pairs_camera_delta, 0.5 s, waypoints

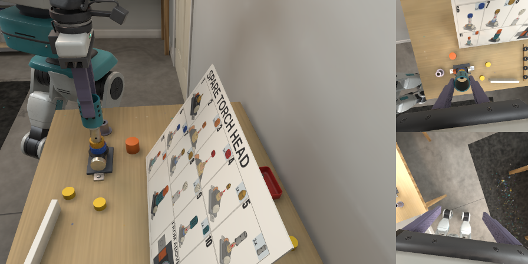R -689 -262 679, -6 77 63, -95 -25 21, 128. L -234 -60 643, -6 77 63, 17 63 -76, 45. Base. Camera 547, 6 -77 -63

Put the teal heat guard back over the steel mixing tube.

L: position x=-2 y=+27 z=+22 grip=-10 | base forward=+0 left=+0 turn_left=+0.0
